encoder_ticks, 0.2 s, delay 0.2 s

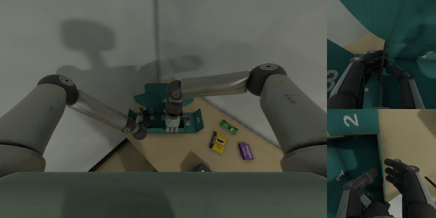R joints 79 18 -107 100 -71 -14 -8, 432 -45 97, 0 1 -100, -100 1 0, 16, tips 0 -18 143, 23 15 146, 0 16 146, -23 17 146. L joints 76 20 -143 101 2 -70 -133, 547 118 44, 79 -1 -61, 1 -100 2, 0, tips 0 8 144, 23 -5 145, 0 -6 146, -23 -8 147. Torso joints 819. Base. Head 0 57. Camera 125 0 773, 54 0 -84, 0 -100 0
2947,2251,829,3191,1240,1890,1960,16,0,-18,143,23,15,146,0,16,146,-23,17,146,2916,2280,426,3198,2074,1254,538,0,0,8,144,23,-5,145,0,-6,146,-23,-8,147,819,0,0,2048,2048,2696

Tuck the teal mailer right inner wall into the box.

2998,2440,815,3355,1342,1818,1645,31,0,-25,145,23,23,146,0,23,147,-23,23,147,2909,2260,397,3187,2096,1246,543,0,0,-14,132,23,7,140,0,5,140,-23,4,141,818,0,0,2048,2048,2696
